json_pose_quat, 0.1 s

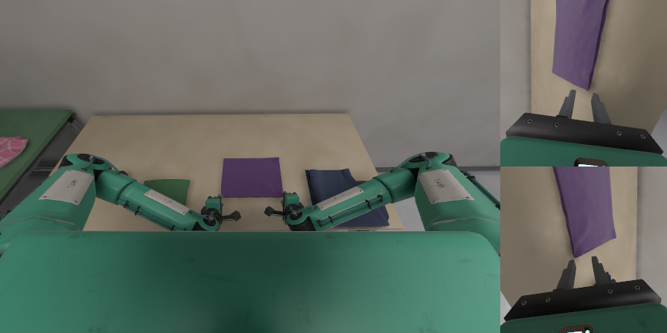R 395 -145 874, 71 6 -70, 70 1 71, 32. L 380 126 874, 72 -6 -69, -69 -1 -72, 31. Base. Head 0 57. Camera 124 0 1548, 54 0 -84, 0 -100 0
{"right": {"position": [0.395, -0.145, 0.874], "rotation": [0.256, 0.642, 0.662, 0.290], "gripper": 0.032}, "left": {"position": [0.380, 0.126, 0.874], "rotation": [0.256, -0.644, 0.657, -0.297], "gripper": 0.031}, "base": [0.000, 0.000, 0.000], "head": [0.001, 1.000]}

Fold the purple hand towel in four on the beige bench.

{"right": {"position": [0.393, -0.145, 0.889], "rotation": [0.257, 0.642, 0.662, 0.290]}, "left": {"position": [0.378, 0.126, 0.888], "rotation": [0.256, -0.645, 0.656, -0.297]}, "head": [0.003, 0.999]}
